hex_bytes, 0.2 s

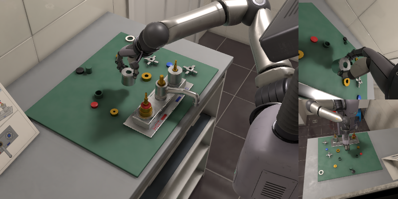R -57 728 844, 0 100 0, -74 0 67, 39, tips 13 12 105, 20 63 105, 6 63 105, -9 36 47. Camera 815, 1 71 70, 100 -1 0

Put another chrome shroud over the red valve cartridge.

8B26916C58008027E0B4B800800800800800800800800800800800800
